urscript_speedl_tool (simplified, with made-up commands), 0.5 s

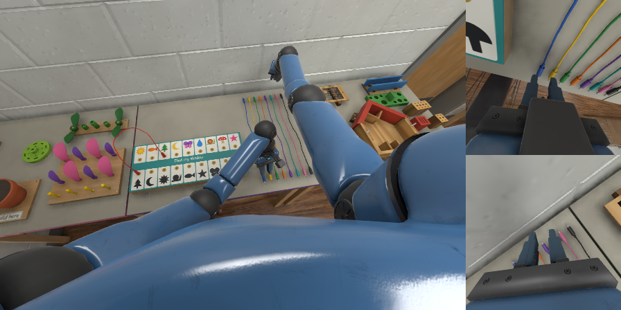R 226 639 793, 1 86 51, 96 14 -26, 23. L 144 713 284, 14 94 -30, 94 -3 34, 23. Base. Camera 769, 0 89 46, 100 0 0

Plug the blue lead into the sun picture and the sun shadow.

right: speedl(in_tool([0.000, 0.000, 0.000, 0.00, 0.00, 0.00]), a=5)
right: rq_move(192)
left: speedl(in_tool([0.000, -0.011, 0.025, 0.06, -0.14, -0.01]), a=5)
left: rq_move(192)
set_base([0.000, 0.000, 0.000])
